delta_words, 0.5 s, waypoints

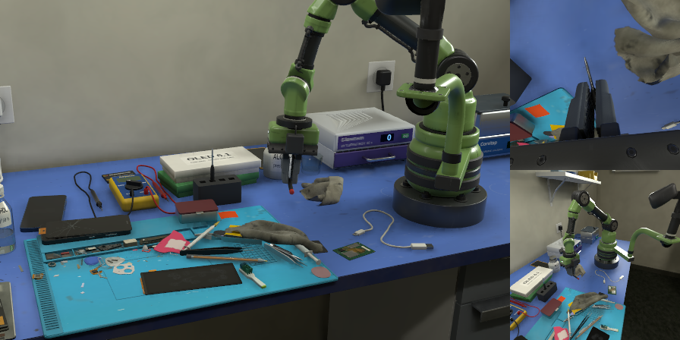R 78 471 1256, -5 100 -6, 100 5 4, 7. Camera 529, 1 34 94, 100 -2 0

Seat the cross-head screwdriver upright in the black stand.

R left 45 up 24 away 29 tipaway 14 ccw 13 tipleft 22 close 7
